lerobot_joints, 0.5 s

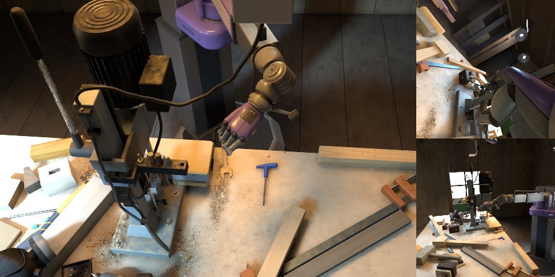R joints 22 96 145 -58 -69 50, 648 -415 268, -18 -48 -86, 38 -84 39, 13, tips 17 25 104, 17 71 105, 6 36 87, -8 31 78, -18 32 70. Torso joints 686. Camera 1225 -795 1174, -56 31 -77, 59 80 -10
{"j1.pos": 21.7, "j2.pos": 96.0, "j3.pos": 144.8, "j4.pos": -58.4, "j5.pos": -68.9, "j6.pos": 49.5, "grip.pos": 14, "thumb_x.pos": 17.1, "thumb_y.pos": 25.0, "thumb_z.pos": 103.9, "index_x.pos": 17.1, "index_y.pos": 70.6, "index_z.pos": 105.2, "middle_x.pos": 6.0, "middle_y.pos": 36.0, "middle_z.pos": 86.5, "ring_x.pos": -8.3, "ring_y.pos": 31.3, "ring_z.pos": 78.1, "little_x.pos": -18.1, "little_y.pos": 32.4, "little_z.pos": 70.2, "t1.pos": 686.0}

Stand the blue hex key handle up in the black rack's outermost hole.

{"j1.pos": 19.9, "j2.pos": 93.2, "j3.pos": 146.0, "j4.pos": -51.4, "j5.pos": -78.2, "j6.pos": 68.6, "grip.pos": 14, "thumb_x.pos": 17.1, "thumb_y.pos": 25.4, "thumb_z.pos": 103.5, "index_x.pos": 17.6, "index_y.pos": 70.3, "index_z.pos": 105.0, "middle_x.pos": 5.8, "middle_y.pos": 36.5, "middle_z.pos": 86.3, "ring_x.pos": -8.3, "ring_y.pos": 31.2, "ring_z.pos": 77.6, "little_x.pos": -17.8, "little_y.pos": 32.9, "little_z.pos": 70.6, "t1.pos": 686.0}
